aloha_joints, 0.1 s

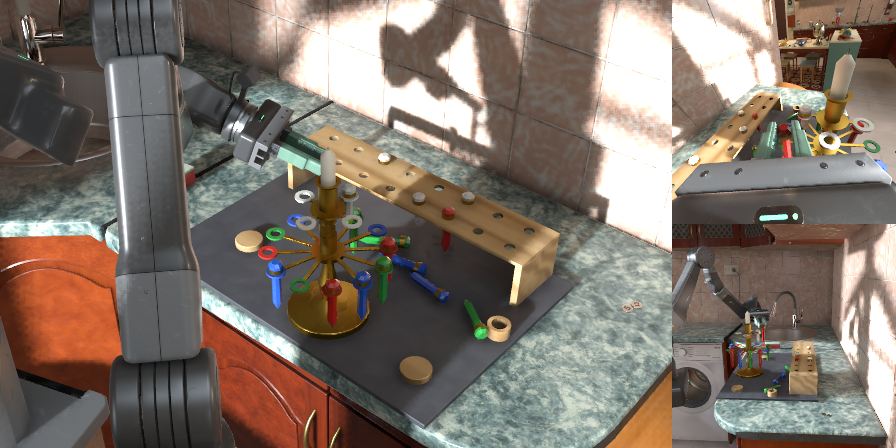R joints -30 42 92 -59 93 139, 542 16 231, 7 -94 -34, -100 -8 -1, 20. Torso joints 496. Base. Camera -538 -454 996, 74 30 -60, 38 -92 0
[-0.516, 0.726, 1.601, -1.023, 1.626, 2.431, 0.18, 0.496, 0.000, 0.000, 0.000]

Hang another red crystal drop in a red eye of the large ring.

[-0.515, 0.731, 1.603, -1.023, 1.622, 2.435, 0.00, 0.496, 0.000, 0.000, 0.000]
